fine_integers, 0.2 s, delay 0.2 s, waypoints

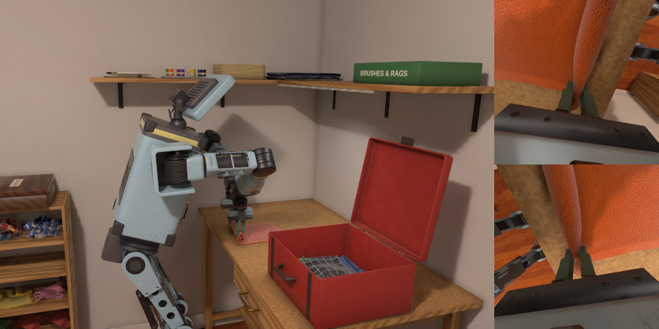R 355 29 41, 1 -1 -100, 100 -1 1, 14. L 362 210 40, 0 0 -100, -100 1 0, 15. Base. Camera -142 -1782 767, 27 94 -21, 96 -28 2
35498,2925,4052,22289,22005,34,1352,36213,20986,4016,22124,-22242,26,1520,0,0,0

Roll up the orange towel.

35702,3055,4036,22722,22438,-946,1224,36592,20865,4025,21685,-21796,-942,1280,52,0,-1
